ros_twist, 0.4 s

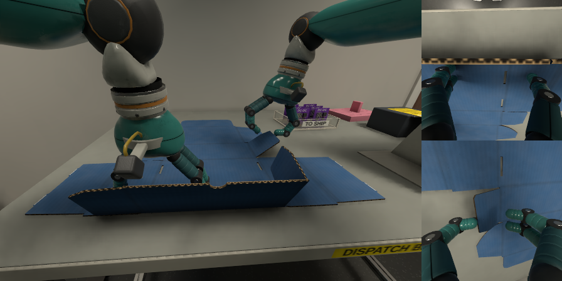R 598 -144 898, -2 25 -97, -5 97 25, 43, tips 0 -31 127, 12 29 130, -12 29 130. L 412 79 868, 11 -1 -99, 0 100 -1, 126, tips 0 72 145, 12 -71 147, -12 -70 147. Base. Head 0 25. Camera 199 -1 1065, 91 0 -42, 0 -100 0

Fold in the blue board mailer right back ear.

right_twist: {linear: {x: -0.001, y: 0.043, z: 0.031}, angular: {x: 0.02, y: 0.01, z: 0.00}}
right_gripper: {position: 0.037}
right_thumb: {thumb_x: 0.000, thumb_y: 0.000, thumb_z: 0.003}
right_index: {index_x: 0.000, index_y: 0.000, index_z: 0.000}
right_middle: {middle_x: 0.000, middle_y: 0.000, middle_z: 0.000}
left_twist: {linear: {x: 0.000, y: 0.000, z: 0.000}, angular: {x: 0.00, y: 0.00, z: 0.00}}
left_gripper: {position: 0.111}
left_thumb: {thumb_x: 0.000, thumb_y: 0.000, thumb_z: 0.000}
left_index: {index_x: 0.000, index_y: 0.000, index_z: 0.000}
left_middle: {middle_x: 0.000, middle_y: 0.000, middle_z: 0.000}
cmd_vel: {linear: {x: 0.000, y: 0.000}, angular: {z: 0.000}}
head: {pan: 0.00, tilt: 0.00}
